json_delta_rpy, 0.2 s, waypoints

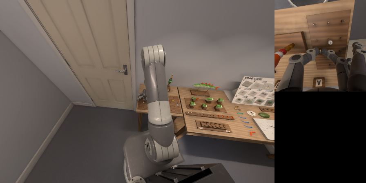R 529 -136 35, 0 0 -100, 55 83 0, 4, tips 0 -15 176, 30 108 170, 0 12 178, -30 107 170. Camera 14 134 871, 61 -18 -77, -29 -96 0

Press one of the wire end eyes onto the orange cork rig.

{"arm": {"position": {"x": 0.2, "y": 0.5, "z": 10.1}, "grip": 0.00, "thumb": {"thumb_x": 0.0, "thumb_y": 3.8, "thumb_z": -1.7}, "index": {"index_x": 0.0, "index_y": -3.2, "index_z": 2.0}, "middle": {"middle_x": 0.0, "middle_y": -7.0, "middle_z": -3.2}, "ring": {"ring_x": 0.0, "ring_y": -5.4, "ring_z": 3.5}}}
